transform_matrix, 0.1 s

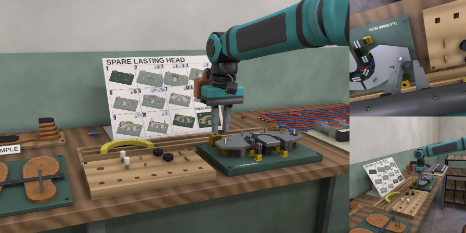R 437 -521 82, 0 0 -100, 82 57 0, 23. Base. Camera 348 402 379, 22 -93 -28, -97 -24 2
matrix: -0.568 0.823 0.005 0.437 0.823 0.568 0.002 -0.521 -0.001 0.005 -1.000 0.082; gripper: 0.023
base: 0.000 0.000 0.000

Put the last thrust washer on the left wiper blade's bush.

matrix: -0.568 0.823 0.000 0.422 0.823 0.568 -0.001 -0.525 -0.001 -0.001 -1.000 0.074; gripper: 0.000
